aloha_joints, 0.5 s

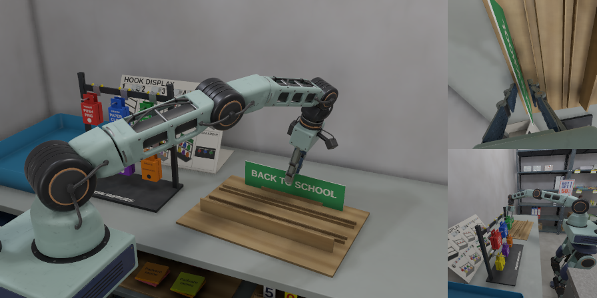R joints 29 75 14 30 3 77 -113, 688 -235 92, 9 26 -96, -100 7 -8, 30. Torso joints 428. Base. Camera -540 -628 780, 81 41 -43, 45 -89 -1
[0.514, 1.306, 0.239, 0.528, 0.048, 1.348, -1.973, 0.21, 0.428, 0.000, 0.000, 0.000]

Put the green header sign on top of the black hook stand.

[0.513, 1.306, 0.238, 0.525, 0.048, 1.351, -1.973, 0.00, 0.428, 0.000, 0.000, 0.000]
